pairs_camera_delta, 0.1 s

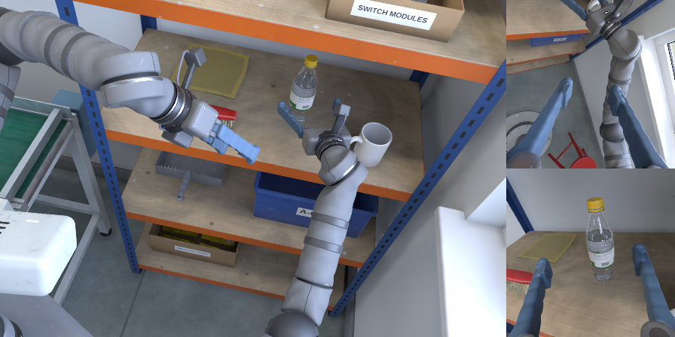R 137 -150 1106, -18 -64 75, 98 -8 17, 124. L -31 -36 805, 53 33 78, 75 25 -62, 56. Camera 940, 10 -59 -80

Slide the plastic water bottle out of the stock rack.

R: position x=+3 y=-6 z=+10 rotation rx=+0.6 ry=+0.1 rz=+0.4 | L: position x=+0 y=+0 z=+0 rotation rx=+0.4 ry=+0.4 rz=+1.1
